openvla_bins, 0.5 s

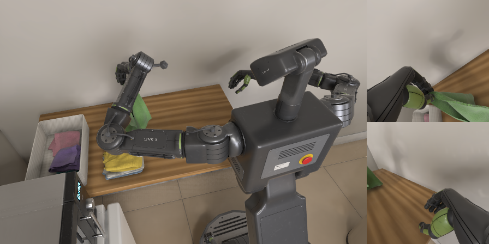R 257 -169 1341, -56 77 31, -57 -63 52, 33, tips 15 23 125, 21 71 125, 4 71 125, -12 72 121, -28 74 110. L -239 -170 1148, -33 63 70, 41 76 -50, 1, tips 16 -38 125, 21 -53 126, 4 -53 126, -12 -47 122, -28 -49 109. Base. Camera 1863, -3 -71 -71

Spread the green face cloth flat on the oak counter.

92 124 128 106 114 139 88 128 128 128 128 128 128 128 128 128 128 128 128 128 128 128 160 99 123 126 129 147 0 128 128 128 128 128 128 128 128 128 128 128 128 128 128 128 128 128 128
